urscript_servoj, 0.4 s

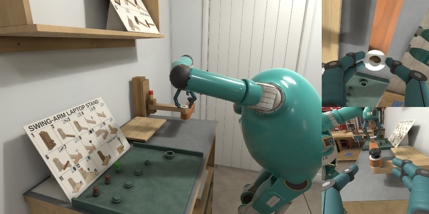R joints 49 57 -5 80 137 -91 19, 489 -228 180, -12 98 -17, 99 12 0, 70, tips 0 -44 145, 12 42 147, -12 43 147. L joints 116 59 -71 110 106 -94 97, 436 102 186, 3 1 -100, -94 -34 -3, 40, tips 0 29 145, 12 -28 146, -12 -28 147. Torso joints 436. Base. Camera 39 1124 510, 45 -85 -29, -89 -46 -3
servoj([0.8603, 0.9906, -0.0933, 1.3979, 2.3836, -1.5945, 0.3242]) # right
rq_move(114) # right
set_thumb([0.000, -0.044, 0.145]) # right
set_index([0.012, 0.042, 0.147]) # right
set_middle([-0.012, 0.043, 0.147]) # right
servoj([2.0231, 1.0279, -1.2442, 1.9138, 1.8527, -1.6480, 1.7012]) # left
rq_move(174) # left
set_thumb([0.000, 0.029, 0.145]) # left
set_index([0.012, -0.028, 0.146]) # left
set_middle([-0.012, -0.028, 0.147]) # left
set_torso([0.436])
set_base([0.000, 0.000, 0.0000])

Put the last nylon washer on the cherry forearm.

rq_move(113) # right
set_index([0.012, 0.043, 0.147]) # right
set_middle([-0.012, 0.043, 0.146]) # right
servoj([2.0168, 1.0283, -1.2451, 1.9178, 1.8476, -1.6418, 1.7009]) # left
rq_move(205) # left
set_thumb([0.000, 0.020, 0.143]) # left
set_index([0.012, -0.022, 0.145]) # left
set_middle([-0.012, -0.022, 0.145]) # left
set_base([0.000, 0.000, -0.0001])
